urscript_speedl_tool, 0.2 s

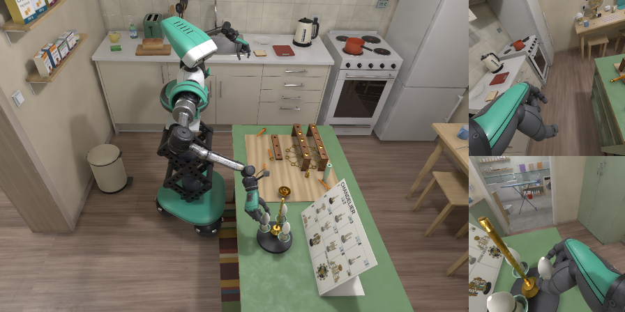R 181 1121 814, 61 74 -28, -43 1 -90, 26, tips 15 19 125, 16 75 126, 6 43 74, -10 40 66, -21 39 59. L 97 900 1947, 13 96 -23, -87 0 -50, 32, tips 15 -14 124, 15 -80 125, 7 -44 74, -10 -40 66, -21 -39 59. Base. Camera 1278, 3 68 73, 100 -4 0

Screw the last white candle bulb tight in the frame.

speedl(in_tool([0.001, 0.000, -0.001, 0.00, 0.00, 0.00]), a=5) # right
rq_move(190) # right
set_thumb([-0.001, 0.011, 0.000]) # right
set_index([0.000, -0.008, 0.000]) # right
set_middle([0.000, 0.000, 0.000]) # right
set_ring([0.000, 0.000, 0.000]) # right
set_little([0.000, 0.000, 0.000]) # right
speedl(in_tool([0.000, 0.000, 0.000, 0.00, 0.00, 0.00]), a=5) # left
rq_move(169) # left
set_thumb([0.000, 0.000, 0.000]) # left
set_index([0.000, 0.000, 0.000]) # left
set_middle([0.000, 0.000, 0.000]) # left
set_ring([0.000, 0.000, 0.000]) # left
set_little([0.000, 0.000, 0.000]) # left
set_base([0.000, 0.000, 0.00])
